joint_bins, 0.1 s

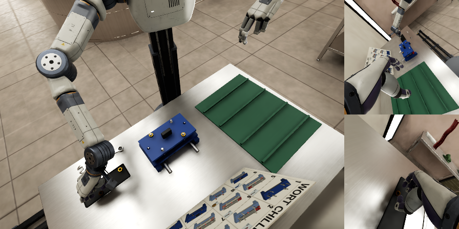R joints 68 42 -100 56 48 -64 105, 643 -471 25, 0 0 -100, 36 -93 0, 15, tips 17 26 107, 17 68 108, 6 44 74, -10 40 66, -22 39 59. L joints 107 83 -95 129 114 -64 -25, 387 243 347, 0 0 -100, -37 93 0, 70, tips 15 -5 125, 24 -89 125, 6 -89 125, -10 -40 66, -22 -40 59. Torso joints 839. Base. Camera 898 -171 745, -57 9 -82, 29 95 -10

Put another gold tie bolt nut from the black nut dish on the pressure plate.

125 126 128 124 127 131 129 39 128 128 128 128 128 128 128 128 128 128 128 128 128 128 128 128 128 128 128 128 128 128 187 128 128 128 128 128 128 128 128 128 128 128 128 128 128 128 128 128 128 128
